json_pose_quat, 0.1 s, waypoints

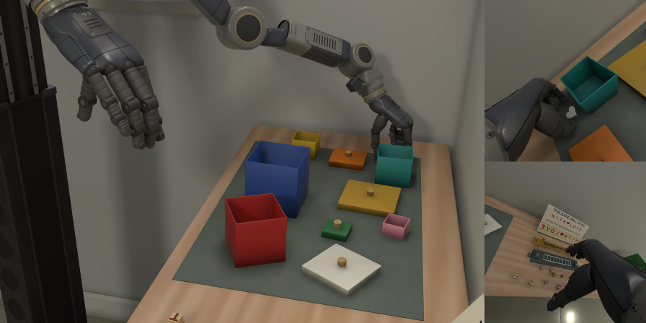R 463 -239 357, 0 0 -100, 100 0 0, 96, tips 15 -12 123, 21 106 124, 4 106 125, -13 107 122, -28 104 102. L 529 553 32, 2 -13 -99, -99 -15 0, 26, tips 15 -18 124, 15 -75 125, 6 -44 74, -10 -40 66, -21 -39 60. Base. Camera 966 -708 625, -51 74 -43, 82 57 0
{"right": {"position": [0.463, -0.239, 0.357], "rotation": [0.001, -0.707, -0.707, 0.000], "gripper": 0.096, "thumb": [0.015, -0.012, 0.123], "index": [0.021, 0.106, 0.124], "middle": [0.004, 0.106, 0.125], "ring": [-0.013, 0.107, 0.122], "little": [-0.028, 0.104, 0.102]}, "left": {"position": [0.529, 0.553, 0.032], "rotation": [0.042, 0.755, -0.652, 0.048], "gripper": 0.026, "thumb": [0.015, -0.018, 0.124], "index": [0.015, -0.075, 0.125], "middle": [0.006, -0.044, 0.074], "ring": [-0.010, -0.040, 0.066], "little": [-0.021, -0.039, 0.060]}, "base": [0.000, 0.000, 0.000]}

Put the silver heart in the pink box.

{"right": {"position": [0.463, -0.240, 0.357]}, "left": {"position": [0.532, 0.552, 0.014], "rotation": [0.042, 0.756, -0.652, 0.048], "gripper": 0.016, "thumb": [0.015, -0.025, 0.124], "index": [0.015, -0.068, 0.125], "middle": [0.006, -0.043, 0.074], "ring": [-0.010, -0.041, 0.066]}}
